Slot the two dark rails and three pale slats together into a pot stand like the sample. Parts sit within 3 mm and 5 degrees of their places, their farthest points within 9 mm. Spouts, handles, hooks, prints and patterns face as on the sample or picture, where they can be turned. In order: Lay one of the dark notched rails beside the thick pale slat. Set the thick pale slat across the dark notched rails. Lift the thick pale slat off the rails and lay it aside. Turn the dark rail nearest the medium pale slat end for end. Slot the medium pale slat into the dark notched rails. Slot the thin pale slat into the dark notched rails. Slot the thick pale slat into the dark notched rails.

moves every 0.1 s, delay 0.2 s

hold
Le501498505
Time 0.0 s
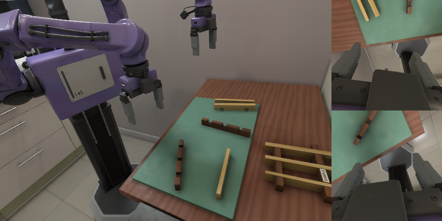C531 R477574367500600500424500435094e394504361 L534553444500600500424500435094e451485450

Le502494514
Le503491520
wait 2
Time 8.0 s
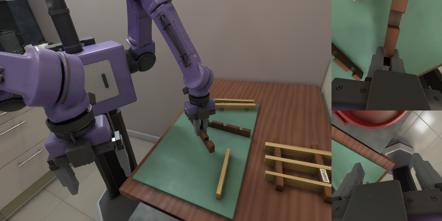C531 R459574310501600501404501470094e379505335 L523611389499600499404499471016e487487419

L558503559501472499500
L558503559501472499500
L557503559501473499500
L553504555501475499500e532514513
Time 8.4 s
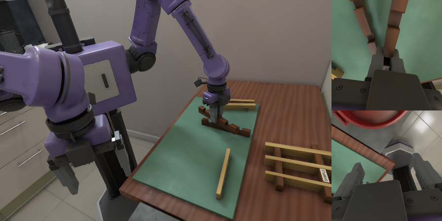C531 R459574310501600500404501470094e379505335 L542612407499600499418499443016e498489425

L547506549501478499500e530515510
L535509536501484499500e525515506
L523511523501489499500e519513504
L512509512e512509501
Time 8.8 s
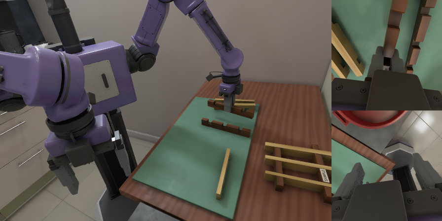C531 R459574310501600500404501470094e379505335 L558614424499600500436499423016e508493429

L505505505e506505500
Le502502499
L500500500500500500500
hold
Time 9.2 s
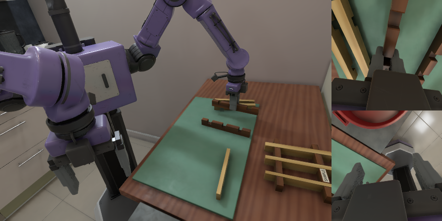C531 R459574310501600500404501470094e379505335 L563616428500600500441500419016e511495429

hold
L500506500
L499513500
L499520500
L500523500
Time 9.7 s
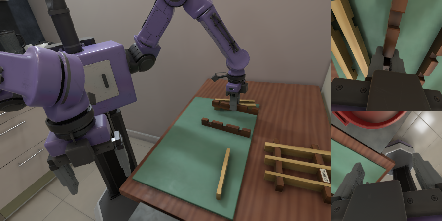C531 R459574310501600500404501470094e379505335 L563618428500600500441500419016e512496429

L500521500
L500517500
L500510500
hold
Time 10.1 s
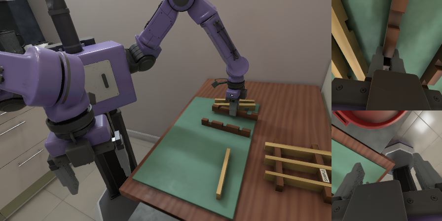C531 R459574310501600500404501470094e379505335 L563625428500600500441500419016e516500429

hold
hold
hold
L500501500500500500522
hold
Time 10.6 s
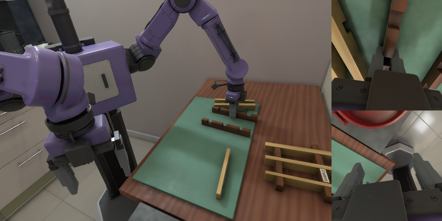C531 R459574310501600500404501470094e379505335 L562626428500600500441500419016e517501429

hold
hold
L500497500
L500492500
L500482501500499500500
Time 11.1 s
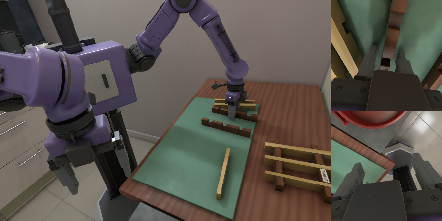C531 R459574310501600500404501470094e379505335 L563626428500600500441500419038e517501429

L499470503500498500500
L495464512500493500500
L490465527500485500500
L486475538500478500497
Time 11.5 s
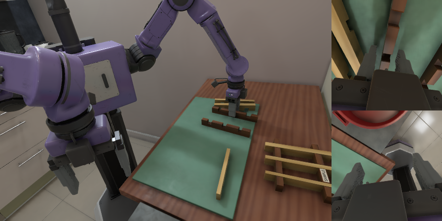C531 R459574310500600500404501470094e379505335 L563620429500600500442500418038e512496430

L485487542500475501500
L488496536500478501500
L491500526500484501500
L494501516500490500500
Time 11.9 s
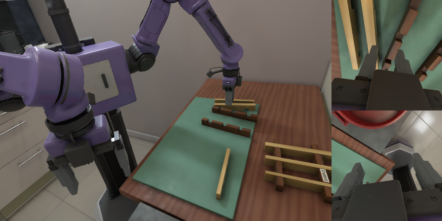C531 R459574310501600500404501470094e379505335 L559612440500600500462500407035e507491434

hold
L498500504
hold
hold
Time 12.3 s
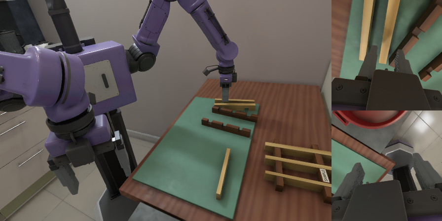C531 R459574310501600500404501470094e379505335 L557613445500600499473499404035e507491435

hold
L506502498500500500496
L512506496
L523512494
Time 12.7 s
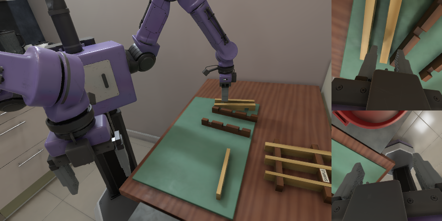C531 R459574310501600500404501470094e379505335 L557613446500600500474500404031e507491436

L530518492
L527524493
L517527495
L507526498
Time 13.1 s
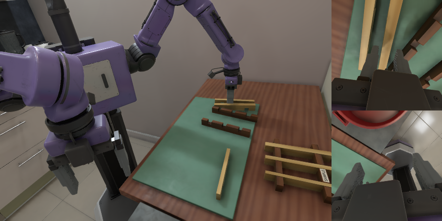C531 R459574310501600500404501470094e379505335 L565618443500600500473500404031e514496434

L501521500
L500513500
L500507500
hold
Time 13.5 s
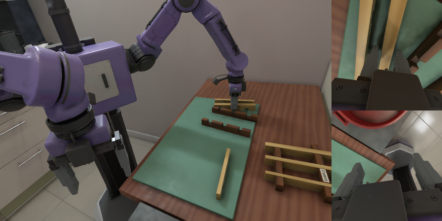C531 R459574310501600500404501470094e379505335 L567625443500600500474500404031e519501435

L500501500500500500469
hold
hold
hold
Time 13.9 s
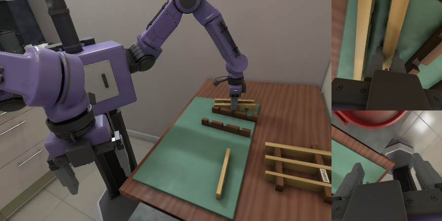C531 R459574310501600500404501470094e379505335 L567626443500600500474500404018e520502435

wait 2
L500493500e496497494
L500485500e491492493
L500469500e481484493
L497458498501497500500e473478493
L487461493501483500500e469478485
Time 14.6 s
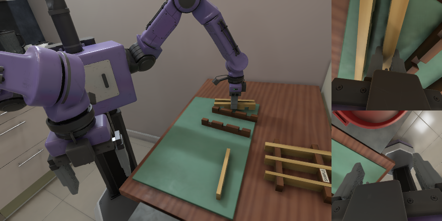C531 R459574310500600500404501470094e379505335 L567622443500600500474500404018e518500433

L476473485501468500500e469483475
L466488480500454500500e470489468
L462497476500448500500
L460501475500445500500
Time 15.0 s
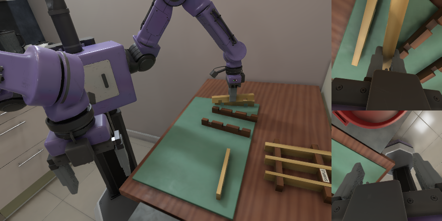C531 R459574310501600500404501470094e379505335 L561612439500600500501500400018e507493427

L460503475500445500500
L462503477499449500500
L466504480499455501500
L476506485499467501500
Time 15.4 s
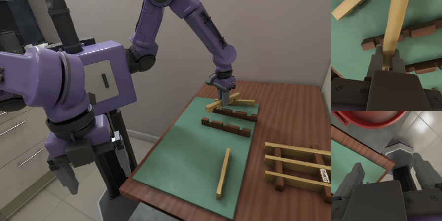C531 R459574310501600500404501470094e379505335 L548612431500600501558500419018e497492416

L485508491500478501500
L493507496500488500500
L496504498500495500500
hold
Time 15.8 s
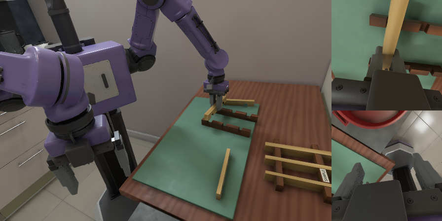C531 R459574310501600500404501470094e379505335 L542615428500600500580501440018e493493412

L499500500
hold
hold
L500504498
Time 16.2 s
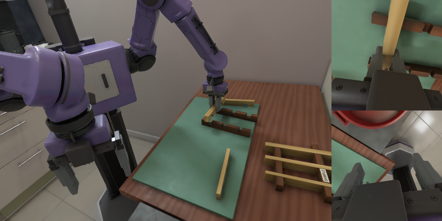C531 R459574310501600500404501470094e379505335 L541615427500600500581500442018e493493412

L499508496
L498512496
L499515498
L499517499e514508499
L500518500e515509500
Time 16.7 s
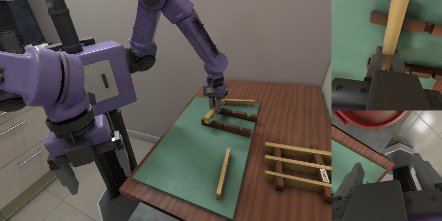C531 R459574310501600500404501470094e379505335 L541618426500600500581500441018e496494412

L500518500e515509500
L500518500
L500519500
L500521501
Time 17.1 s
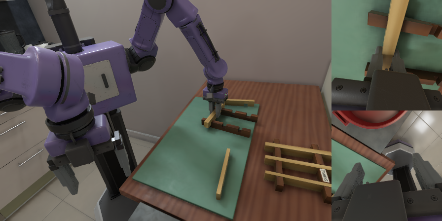C531 R458574310501600500404501470094e379505335 L541622426501600501581500441018e499497411

L501519501
hold
L504502501500500501500
hold
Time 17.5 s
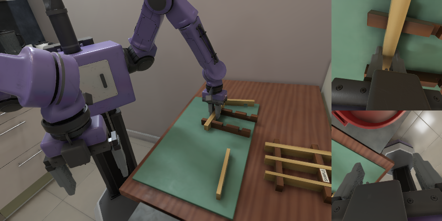C531 R457574310501600501404501470094e379505335 L541624426502600501581499441018e500497411

hold
hold
hold
L501502500500500500500
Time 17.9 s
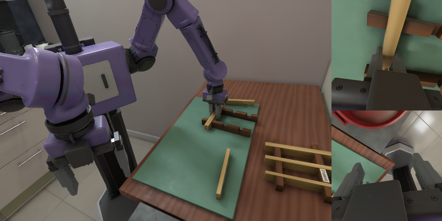C531 R459574310501600501404501470094e379505335 L541624426501600501581500441018e499497411

L501501500
L500500500
L500499500
L500500500
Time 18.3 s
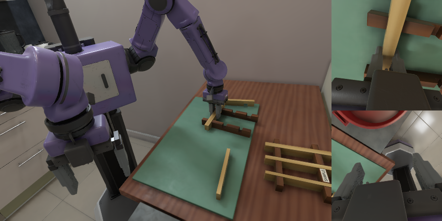C531 R459574310501600500404501470094e379505335 L541624426501600501581500441018e499497411

L500502500
L500505499
L500509499499500500500
L499512499499500501500
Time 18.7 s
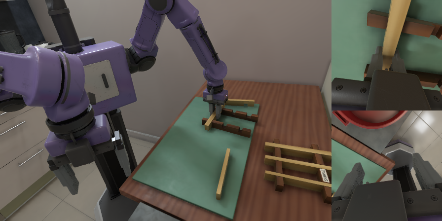C531 R459574310501600500404501470094e379505335 L541624426501600501581500441018e500497411

L499514499
L499516499
hold
hold
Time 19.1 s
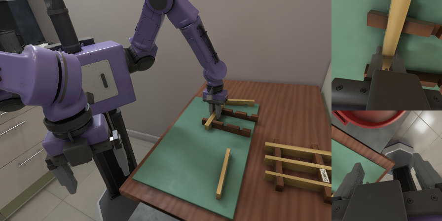C531 R458574310501600500404501470094e379505335 L541624426501600501581499441018e501497411

hold
L500515500
L500513500
L501513501
L502513502
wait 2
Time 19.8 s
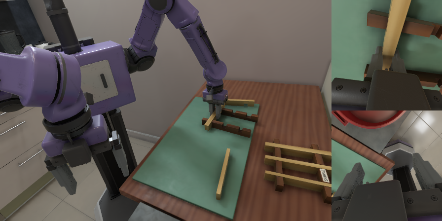C531 R458574310501600500404501470094e379505335 L541624426501600501581499441018e500497412

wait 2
L501515500
L500516499
hold
L499516499
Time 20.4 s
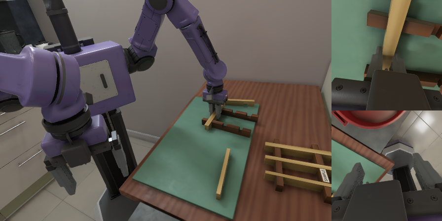C531 R458574310501600500404501470094e379505335 L541624426501600501581499441018e501497412

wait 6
L499515499
L499513498
L498513497
L497513496
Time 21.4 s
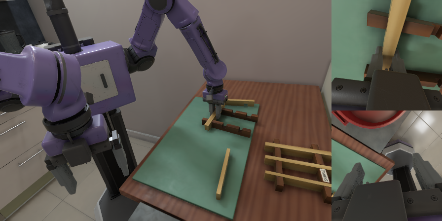C531 R458574310501600500404501470094e379505335 L541624426501600501581499441018e500497412

hold
hold
hold
L499515498
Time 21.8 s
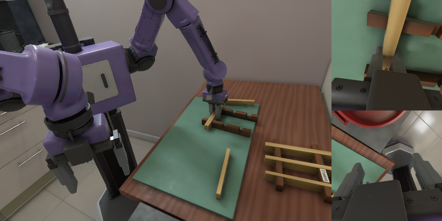C531 R458573311501600500404501470094e379505335 L541624426501600501581499441018e500497411

L500516500
hold
hold
hold
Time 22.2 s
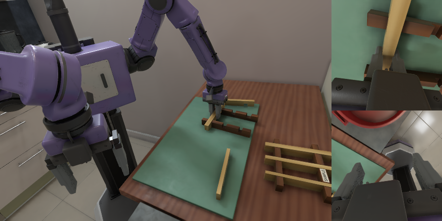C531 R458573310501600500404501470094e379505335 L541624426501600501581499441018e501497412

hold
L500507499
L500500500499500502523
L500498500
hold
